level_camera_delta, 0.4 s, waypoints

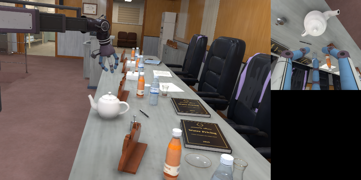R -113 262 1318, 25 94 24, -28 -17 94, 39, tips 0 -27 146, 24 14 146, -24 14 146. Camera 547, 2 27 96, 100 -9 0

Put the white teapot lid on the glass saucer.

R500606500501500499501t500500500i500500500m500500500
